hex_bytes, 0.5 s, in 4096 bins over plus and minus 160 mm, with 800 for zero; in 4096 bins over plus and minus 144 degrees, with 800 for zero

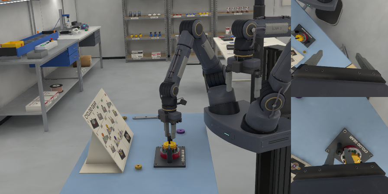R 82 692 1627, -1 100 0, 66 0 -75, 30. L 333 393 1299, 0 100 0, 65 0 -76, 110. Base. Camera 775, -1 29 96, 100 5 0

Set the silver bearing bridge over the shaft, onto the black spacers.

85275D56B80080080EB9A800800800800800800000800800800
